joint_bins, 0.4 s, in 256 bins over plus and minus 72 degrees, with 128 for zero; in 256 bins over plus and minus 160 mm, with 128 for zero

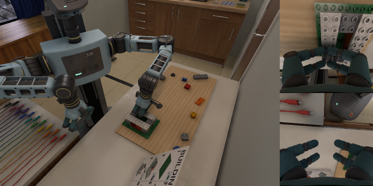R joints 125 43 -114 121 -68 79 130, 385 -133 876, 0 0 -100, -50 86 0, 32, tips 19 -24 109, 19 24 109, -19 24 109, -19 -24 109. L joints 97 46 -97 105 -76 88 -8, 432 155 817, -16 -8 -98, 42 -91 1, 3, tips 19 9 108, 19 -10 107, -19 -9 108, -19 9 108. Torso joints 541. Base. Camera 870 -124 1451, -61 38 -69, 54 84 -2

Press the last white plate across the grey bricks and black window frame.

128 128 128 127 128 128 127 74 128 128 128 128 128 128 128 128 128 128 128 128 128 127 125 127 127 125 127 13 128 128 128 128 128 129 128 128 128 128 129 129 128 128 128 128
